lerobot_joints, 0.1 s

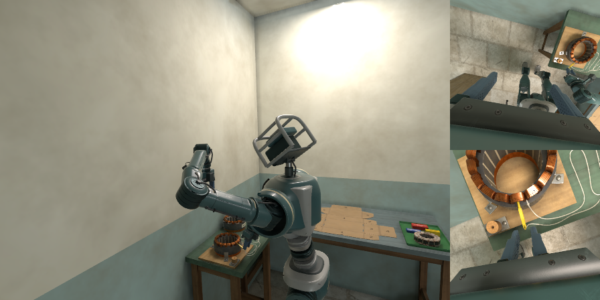R joints 40 41 -80 134 -154 98 -88, 318 -134 84, 35 -6 -94, -15 -99 1, 24. L joints 127 50 -89 110 -56 108 -114, 351 201 466, 0 0 -100, 0 -100 0, 110. Torso joints 467. Base. Camera -259 1061 791, 50 -86 -11, -87 -49 -5
{"right_j1.pos": 40.2, "right_j2.pos": 41.5, "right_j3.pos": -79.9, "right_j4.pos": 133.6, "right_j5.pos": -153.9, "right_j6.pos": 98.3, "right_j7.pos": -88.2, "right_grip.pos": 22, "left_j1.pos": 126.8, "left_j2.pos": 49.7, "left_j3.pos": -89.0, "left_j4.pos": 110.4, "left_j5.pos": -56.4, "left_j6.pos": 107.9, "left_j7.pos": -113.7, "left_grip.pos": 100, "t1.pos": 467.4, "forward.pos": 0.0, "left.pos": 0.0, "turn_left.pos": 0.0}

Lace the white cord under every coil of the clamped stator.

{"right_j1.pos": 39.4, "right_j2.pos": 41.7, "right_j3.pos": -80.9, "right_j4.pos": 130.9, "right_j5.pos": -155.6, "right_j6.pos": 95.1, "right_j7.pos": -88.9, "right_grip.pos": 17, "left_j1.pos": 126.8, "left_j2.pos": 49.8, "left_j3.pos": -89.0, "left_j4.pos": 110.4, "left_j5.pos": -56.4, "left_j6.pos": 107.9, "left_j7.pos": -113.7, "left_grip.pos": 100, "t1.pos": 467.4, "forward.pos": 0.1, "left.pos": 0.0, "turn_left.pos": 0.0}
